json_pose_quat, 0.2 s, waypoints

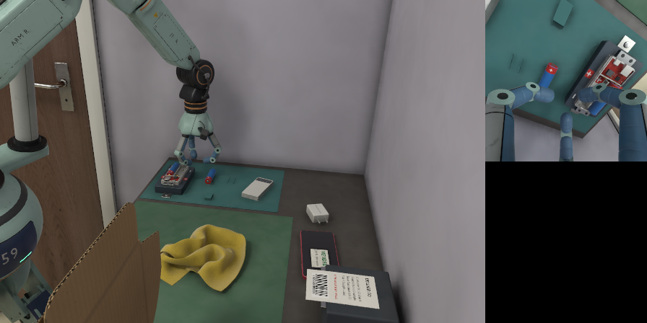R 227 468 54, -1 -1 -100, -97 -25 1, 38, tips 0 -27 133, 23 14 133, -23 14 133. Base. Camera 795 -449 556, -38 82 -42, 90 43 2
{"arm": {"position": [0.227, 0.468, 0.054], "rotation": [0.005, 0.792, -0.611, -0.002], "gripper": 0.038, "thumb": [0.000, -0.027, 0.133], "index": [0.023, 0.014, 0.133], "middle": [-0.023, 0.014, 0.133]}, "base": [0.000, 0.000, 0.000]}

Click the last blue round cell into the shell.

{"arm": {"position": [0.248, 0.484, 0.044], "rotation": [0.003, 0.789, -0.615, -0.001]}}
